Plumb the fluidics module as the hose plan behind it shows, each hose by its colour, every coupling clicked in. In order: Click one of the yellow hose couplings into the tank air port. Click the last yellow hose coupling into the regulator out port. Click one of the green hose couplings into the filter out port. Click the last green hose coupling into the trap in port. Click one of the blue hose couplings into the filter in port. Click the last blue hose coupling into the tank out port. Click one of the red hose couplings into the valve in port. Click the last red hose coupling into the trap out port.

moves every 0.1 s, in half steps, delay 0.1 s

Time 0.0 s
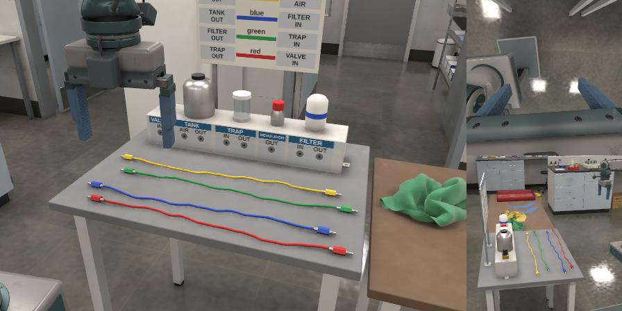C527 R461557373501600500598499480110e378498343

hold
B500500495
B500500483
B500500465
B500500449
R501500498 B500500438
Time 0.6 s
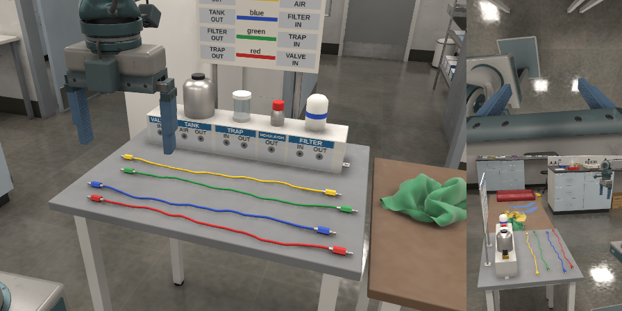C527 R463557367501600500596499473110e378498343

B500500433
B500500432
B500500437
B500500446
B500500460
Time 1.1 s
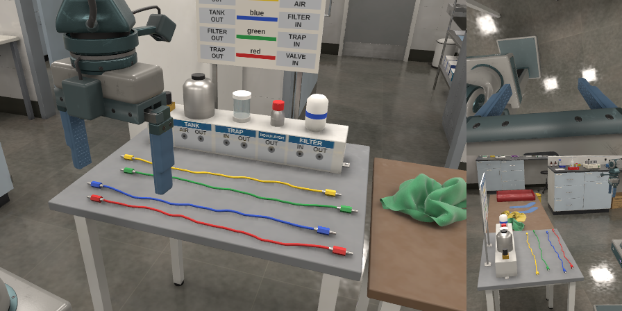C527 R465557347501600499587499451110e377498344

B500500477
R499500502 B502500493
B512500500
B527500500
B542500498
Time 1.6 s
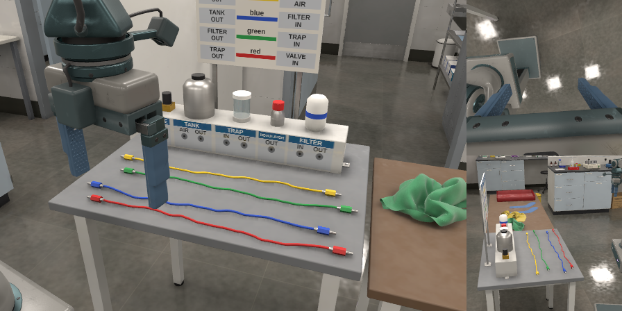C527 R466557344501600500584499446110e377498346

B551500497
B556500496
B555500496
B550500496
B539500497
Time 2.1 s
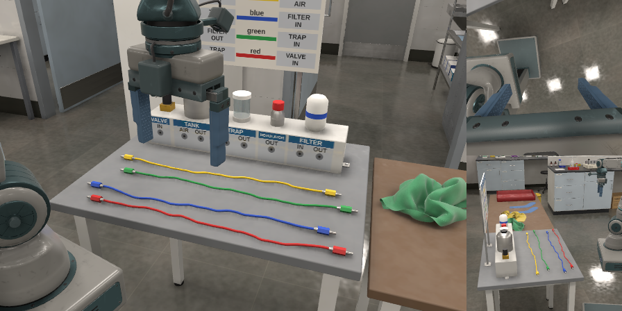C527 R482557368501600499584499445110e392498368

B525500497
hold
hold
hold
hold
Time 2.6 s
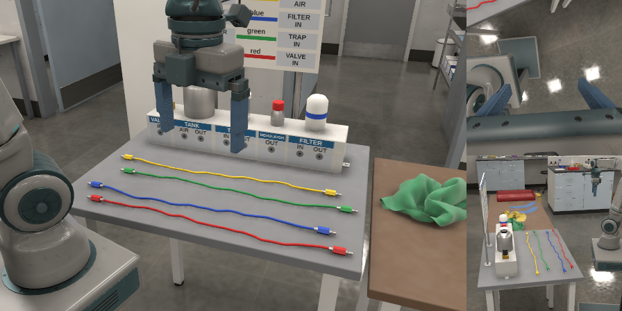C527 R486557374501600499583499444110e398498378

hold
hold
hold
E510500
E534500
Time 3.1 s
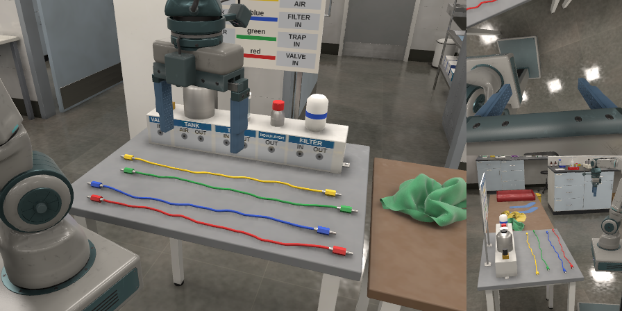C527 R486557374501600499583499445110e398498378

E561500
E577500
E570500
E545500
hold
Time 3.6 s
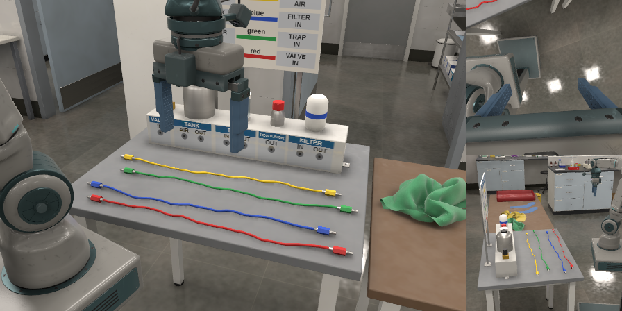C527 R486557374501600499583499445110e398498378

hold
hold
hold
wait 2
R494508516501496498500
R487516533501490498494
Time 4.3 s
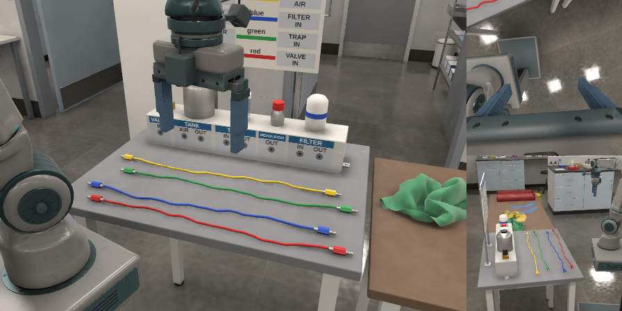C527 R486557374501600499583499445110e398498378

R477526557504482498500
R469534574504478498489
R465540586505474497500
R463542590507472498494
R462544592508472499500
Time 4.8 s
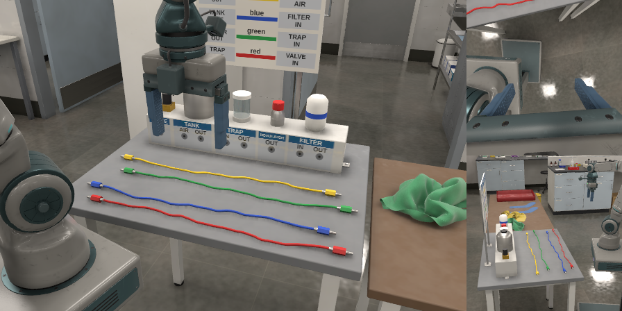C527 R479566393503600503592499462093e392501372

R464544593508472499495
R462544592507472498500
R462544592507472498495
R464544593508472499500
R462542595508472499495
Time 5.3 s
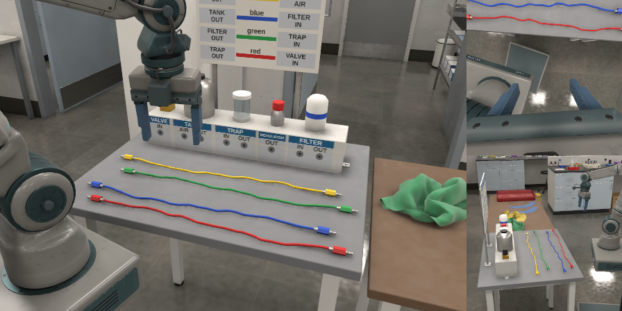C527 R470577416503600509599499485083e393501370

R461542593507472501500
R462544592507472501495
R464544593509472502500
R464544593509474502495
R464542593509472502500
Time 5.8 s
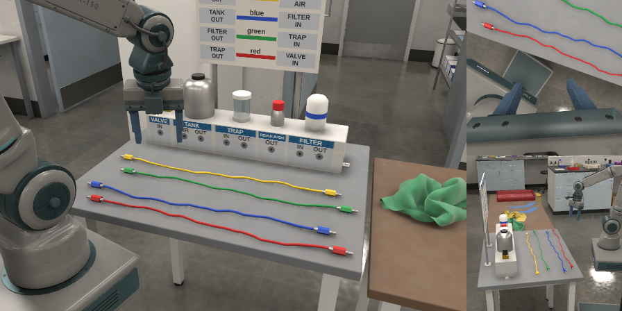C527 R460589441499599516599500511073e402498375

R464542593507472501495
R464544593507472501500
R462544592509472502495
R464544593509472502500
R462542595507472504495
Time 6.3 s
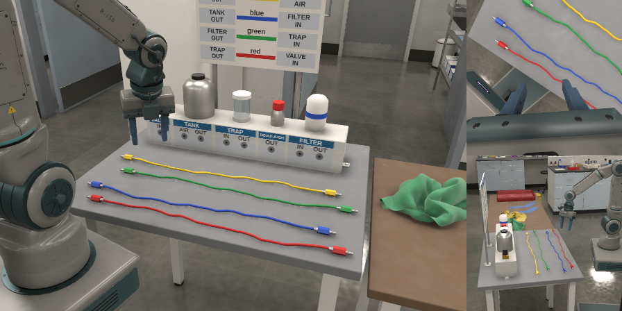C527 R449601467492598520593500537058e413496393

R462544595507472504500
R464544593507472504495
R464542593507472504500
R462542595507472504495
R462544595508472507500
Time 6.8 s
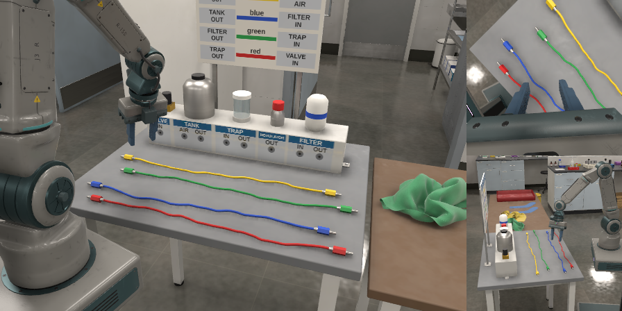C527 R439613492483596522580500560048e420499418

R462546592508472507496
R463548590506470505500
R462548592506470505500
R463550590508468507500
R465552586506468508497
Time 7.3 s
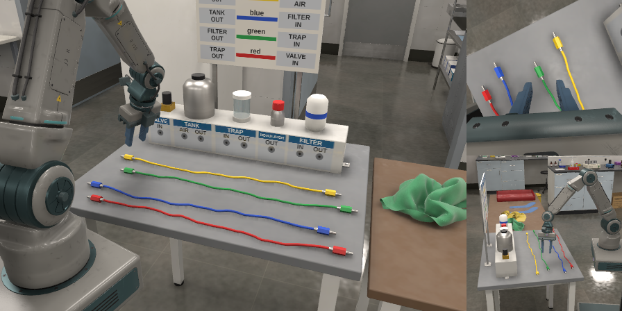C527 R428625516472594521561501579039e426510443

R467552580505468507500
R469548571505470507500
R478538552505476507500
R488524532503484505500
R497512516
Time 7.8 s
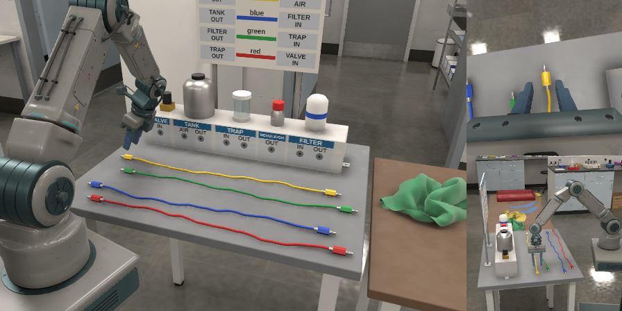C527 R419638536461591515536501593036e432526462

hold
R502500501501500498500
hold
R500500500
R498510496
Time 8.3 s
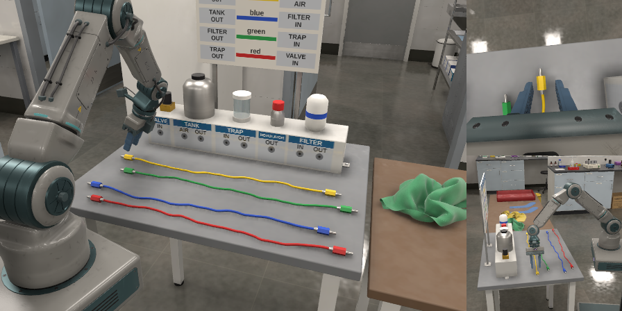C527 R418640538460591514533500594036e433529464

R495522493
R492534493e497514513
R493538496
R493532499
R494524500
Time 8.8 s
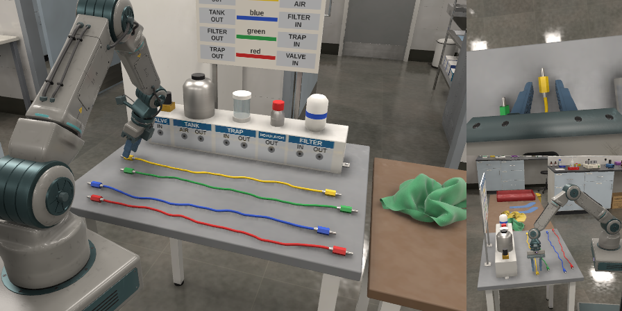C527 R417646537460591514533500594036e433531466

R497514500
hold
hold
R500498500500498500464
hold
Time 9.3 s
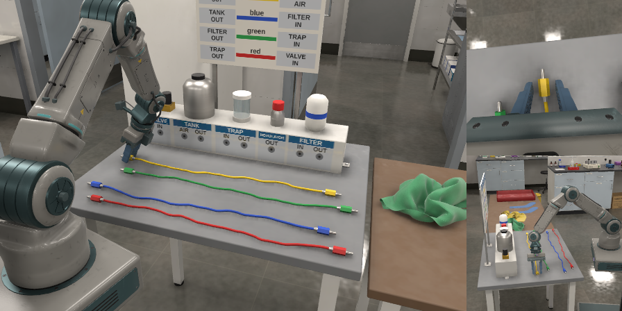C527 R416649537460591514533500594036e433533468

R500500500500500500500
hold
hold
hold
R503488500500506500500
R503474500500514500500
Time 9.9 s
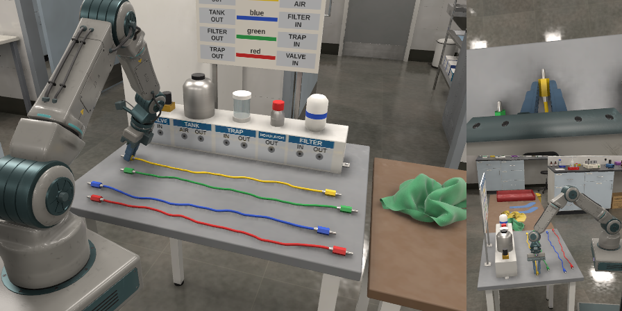C527 R416649537460591514533500594016e433533468

R508460499500522500500
R511454499500528500500
R517454499500532500500
R521460494500536500500
R527468494500536500500
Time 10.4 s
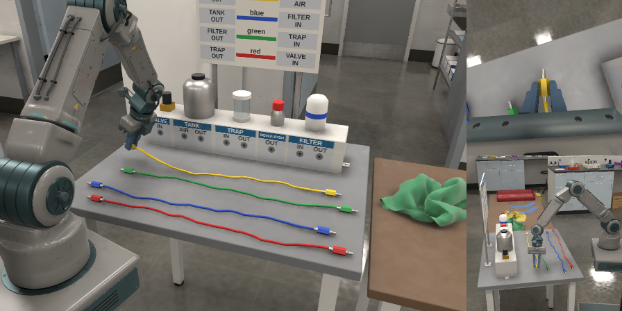C527 R419638537465591524555500583016e431525461

R529476494498536499500
R532486494498536499500
R533492492500536500500
R536498492500536500500
R539502489500536500500
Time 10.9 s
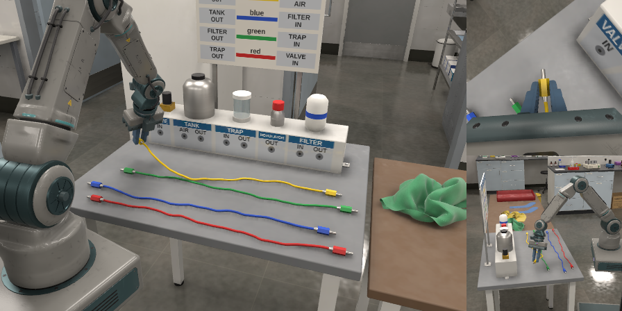C527 R428633535475591534580500560016e429519455

R538504490500536500500
R539504489498536499500
R540504490498536499500
R539504492500536500500e486496498
R539504495500536500500
